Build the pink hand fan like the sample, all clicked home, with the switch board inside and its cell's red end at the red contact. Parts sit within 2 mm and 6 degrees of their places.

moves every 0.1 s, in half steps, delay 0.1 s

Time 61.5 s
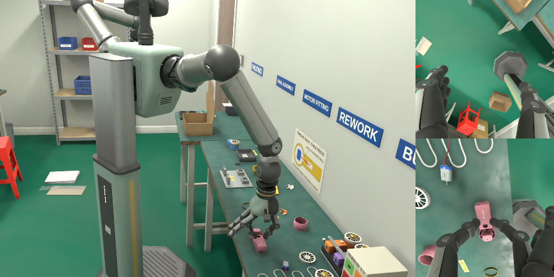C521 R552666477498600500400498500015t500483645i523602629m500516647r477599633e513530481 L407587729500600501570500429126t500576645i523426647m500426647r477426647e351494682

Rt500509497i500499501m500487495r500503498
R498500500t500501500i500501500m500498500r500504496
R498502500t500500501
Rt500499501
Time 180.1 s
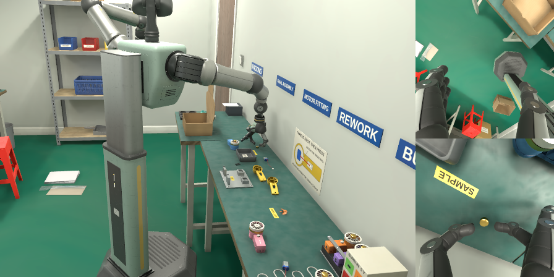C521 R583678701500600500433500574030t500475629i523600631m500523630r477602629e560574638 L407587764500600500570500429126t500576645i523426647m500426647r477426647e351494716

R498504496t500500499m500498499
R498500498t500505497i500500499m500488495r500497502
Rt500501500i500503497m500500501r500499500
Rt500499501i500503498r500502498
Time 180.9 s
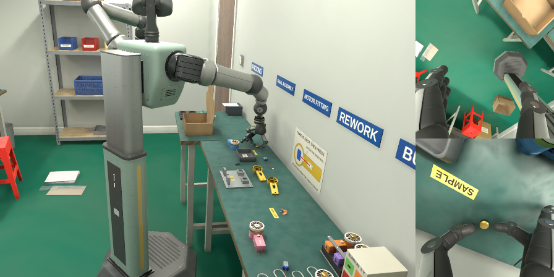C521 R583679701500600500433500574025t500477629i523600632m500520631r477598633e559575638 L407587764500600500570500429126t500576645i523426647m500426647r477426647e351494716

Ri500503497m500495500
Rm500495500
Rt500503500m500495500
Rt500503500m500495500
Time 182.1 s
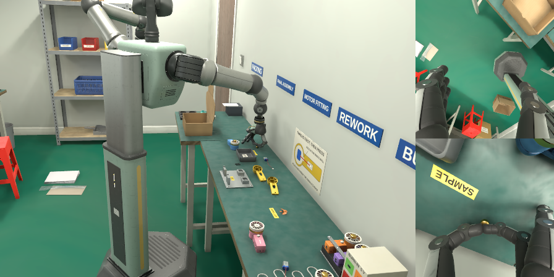C521 R583679701500600500433500574000t500489627i523593637m500503626r477594637e559575638 L407587764500600500570500429126t500576645i523426647m500426647r477426647e351494716

Rt500503502
Rt500504501i500504497
Rt500505501m500499501
R500498498t500499500m500499500
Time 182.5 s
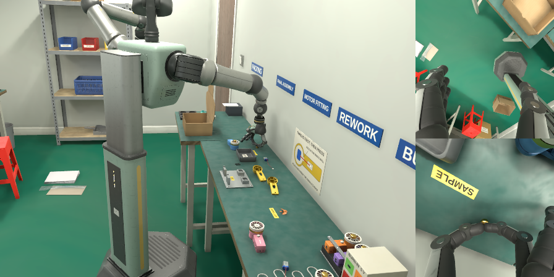C521 R583679701500600500433500574000t500491629i523603629m500505630r477602629e559575638 L407587764500600500570500429126t500576645i523426647m500426647r477426647e351494716

Rt500497500m500502500
R498496498t500491501m500509500
Rt500488500m500514500
R500494496t500489500m500513500
hold
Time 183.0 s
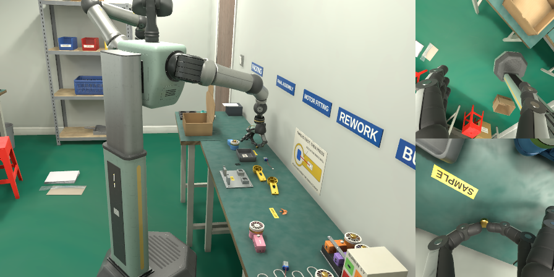C521 R583678701500600500433500574011t500484630i523603629m500513631r477602629e560574638 L407587764500600500570500429126t500576645i523426647m500426647r477426647e351494716

hold
hold
hold
hold
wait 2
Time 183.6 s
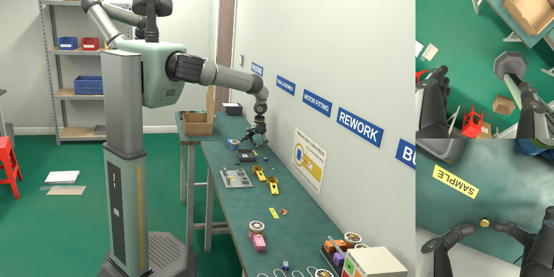C521 R583678701500600500433500574026t500477629i523603629m500521631r477602629e560574638 L407587764500600500570500429126t500576645i523426647m500426647r477426647e351494716

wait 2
R498500498
R498502498
R498504498
R498506498
R498506498
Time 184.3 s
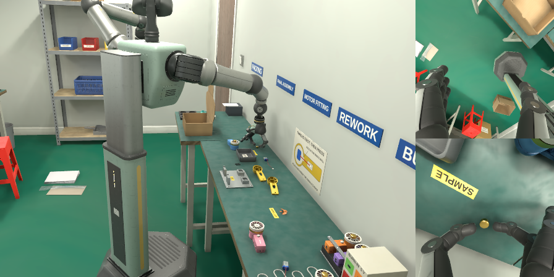C521 R583679701500600500433500574026t500477629i523603629m500521631r477602629e559575638 L407587764500600500570500429126t500576645i523426647m500426647r477426647e351494716

hold
R500500496
hold
hold
R498498498
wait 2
Rt500505500m500497500
Rt500506500m500495500
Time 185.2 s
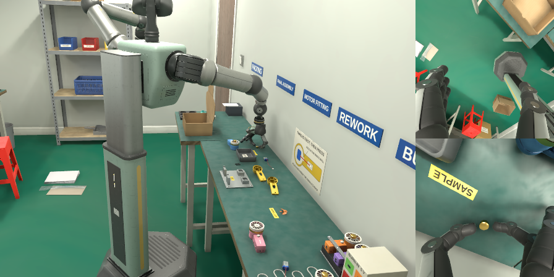C521 R582680701500600500433500574026t500477629i523603629m500521631r477602629e559575639 L407587764500600500570500429126t500576645i523426647m500426647r477426647e351494716

Rt500506500m500495500
Rm500495500
Rt500503500m500495500
Rt500503500m500495500
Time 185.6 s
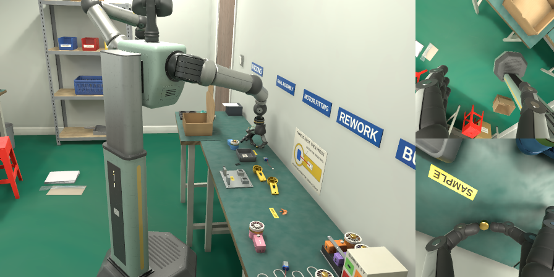C521 R582680701500600500433500574016t500482629i523603629m500516631r477602629e559575639 L407587764500600500570500429126t500576645i523426647m500426647r477426647e351494716

Rt500503499m500495500
Rt500500499m500498499
Rt500502498i500497503m500495497r500498501
Rt500502498i500494505r500496503
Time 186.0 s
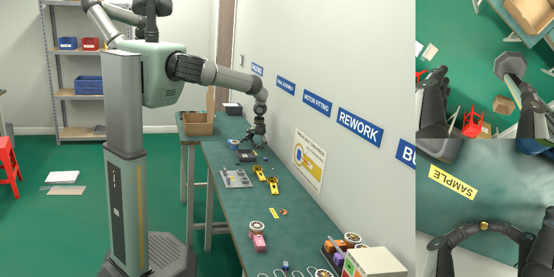C521 R582680701500600500433500574011t500484630i523603629m500512631r477602629e559575639 L407587764500600500570500429126t500576645i523426647m500426647r477426647e351494716

Rt500504498m500494497r500495504
Ri500495504m500493497r500494505
Rt500505497i500494505r500494505
Rt500506497i500493505m500492496r500494505
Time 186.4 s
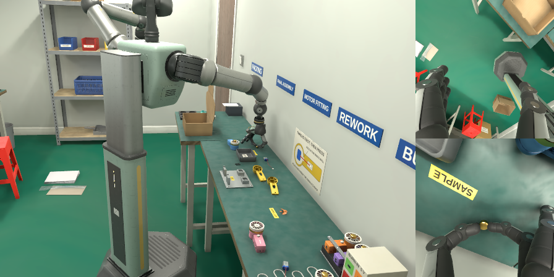C521 R582680701500600500433500574011t500484629i523597634m500512630r477597634e559575639 L407587764500600500570500429126t500576645i523426647m500426647r477426647e351494716

Rm500491495r500493505
R500498496
R500496496t500507496i500493504m500489494r500496503
R501486494i500493504r500495503
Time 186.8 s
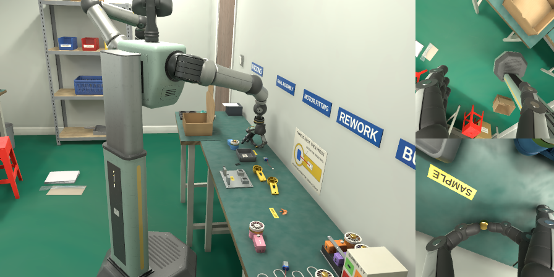C521 R582679701500600501433500574011t500484629i523593637m500512631r477592638e559575638 L407587764500600500570500429126t500576645i523426647m500426647r477426647e351494716

R501470492i500493504
R496454477500498500500i500493504
R493442453500494500500i500493504r500496502
R490440425500492500500i500494503r500495502
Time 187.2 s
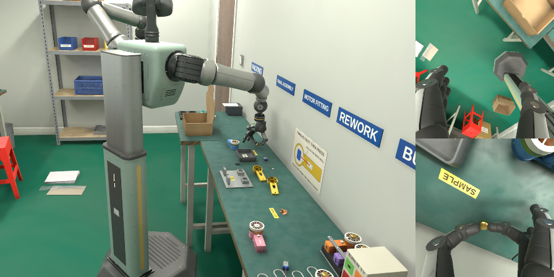C521 R582674699500600500432500574011t500484629i523585642m500512631r477587641e562572634 L408587764500600500570500429126t500576645i523426647m500426647r477426647e351494716

R486446398500488500500
R484454382500486502500i500497501r500495502e536454385
R483464374498484502500r500495502e524454384
R480470367498484502500e513468377
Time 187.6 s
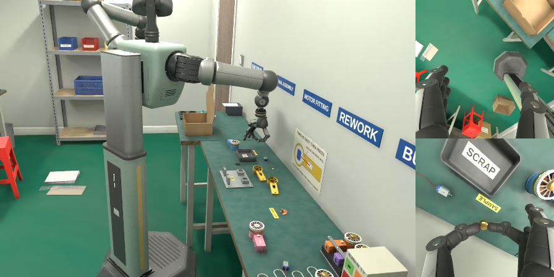C521 R580662679501600501426500568011t500484629i523579645m500512631r477582643e572563610 L407587764500600500570500429126t500576645i523426647m500426647r477426647e351494716

R480476365500484502500
R480478365500484502500
R480480367500484502500
R480484365498484500500
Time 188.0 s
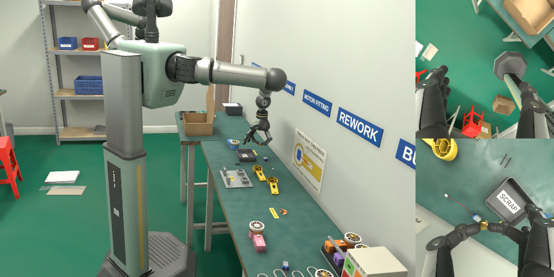C521 R576656650501600501419500558011t500484629i523578645m500512631r477578645e573558581 L407587764500600500570500429126t500576645i523426647m500426647r477426647e351494715

R478488365498484500500
R478490365500484502500
R478490367500484502500
R477492369498484500500
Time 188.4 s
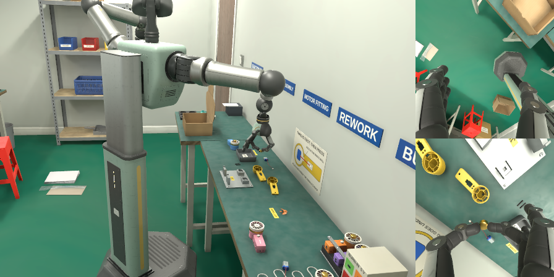C521 R573653620500600501412500547011t500484629i523578645m500512631r477578645e563556552 L408587764500600500570500429126t500576645i523426647m500426647r477426647e351494716

R478494367498484500500
R476494365500484500500
R476496365500484500500
R476496367500484500500
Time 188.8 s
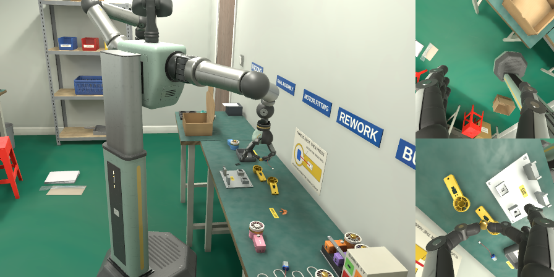C521 R568651591500600501407500536011t500484629i523578645m500512631r477578645e542553527 L408587764500600500570500429126t500576645i523426647m500426647r477426647e352494716

R473498369498484502500e390486440
R473500371498484500500e390486452
R474502367500484500500e391484463
R472504366500484500500
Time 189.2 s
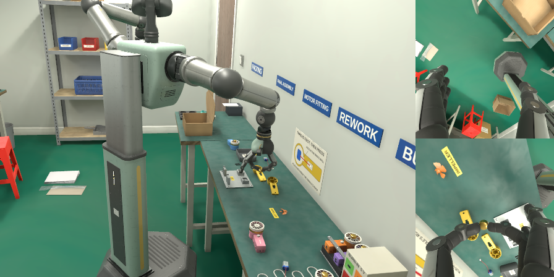C521 R564651562500600500403500525011t500484629i523578645m500512631r477578645e517550513 L408587764500600501570500429126t500576645i523426647m500426647r477426647e352494716

R471506368500482500500
R472506366500482500500e431480491
R472508366498484500500e440486494
R473512373498484498500e456488497
